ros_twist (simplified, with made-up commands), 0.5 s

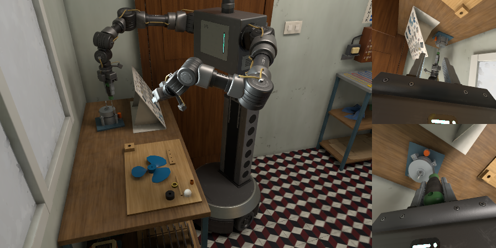R 605 -323 222, 0 1 -100, -32 95 0, 33. L 530 115 327, 0 -78 -62, 100 0 0, 40. Base. Camera 1039 1063 842, -48 -71 -52, -82 57 -2

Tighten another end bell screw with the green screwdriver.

right_twist: {linear: {x: 0.000, y: -0.001, z: 0.000}, angular: {x: -0.01, y: 0.00, z: -0.84}}
right_gripper: {position: 0.020}
left_twist: {linear: {x: 0.000, y: 0.000, z: 0.000}, angular: {x: 0.00, y: 0.00, z: 0.00}}
left_gripper: {position: 0.040}
cmd_vel: {linear: {x: 0.000, y: 0.000}, angular: {z: 0.000}}
